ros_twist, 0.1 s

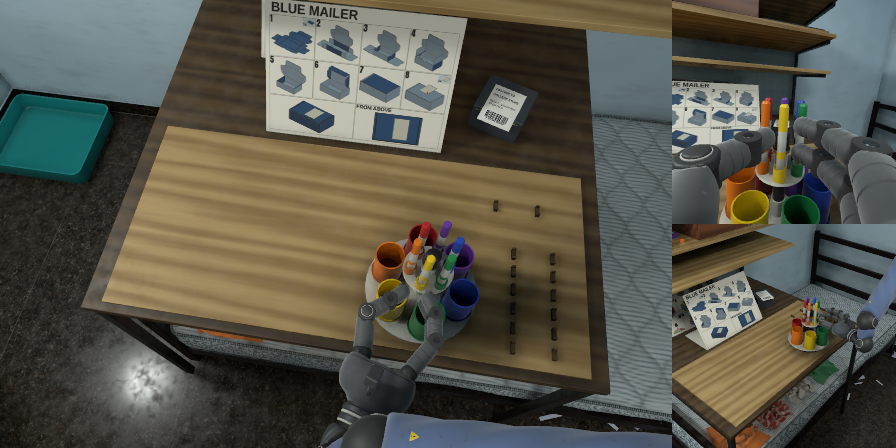R 755 -153 1027, 98 -20 2, -20 -98 1, 17, tips 0 -21 177, 15 19 178, -15 19 178. Base. Camera 491 -112 1797, 43 13 -90, 26 -97 -1

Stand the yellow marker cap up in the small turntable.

finished: true
